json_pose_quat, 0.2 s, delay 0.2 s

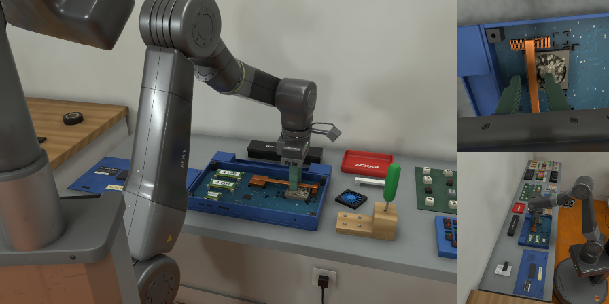R 423 -324 860, 0 0 -100, -94 33 1, 32. Base. Camera -486 -192 1438, 88 3 -47, 0 -100 -5
{"arm": {"position": [0.423, -0.324, 0.860], "rotation": [0.001, 0.578, -0.816, -0.002], "gripper": 0.032}, "base": [0.000, 0.000, 0.000]}

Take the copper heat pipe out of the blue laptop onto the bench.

{"arm": {"position": [0.423, -0.324, 0.858], "rotation": [0.001, 0.578, -0.816, -0.001], "gripper": 0.000}}
